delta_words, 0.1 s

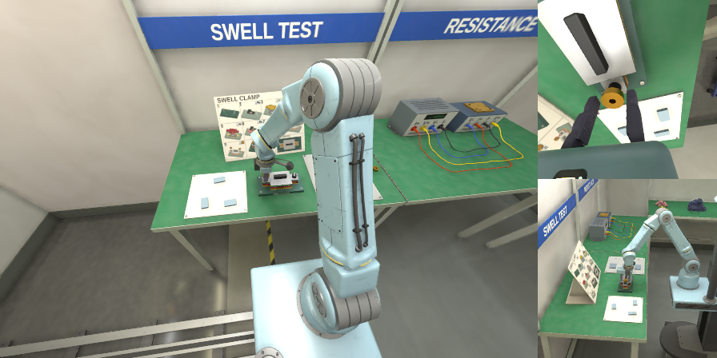R -12 557 479, 0 100 -1, 3 -1 -100, 40. Base. Head -8 50. Camera 635, 0 76 65, 100 0 0

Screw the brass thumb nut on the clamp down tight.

R right 9 away 3 ccw 27 B500500500
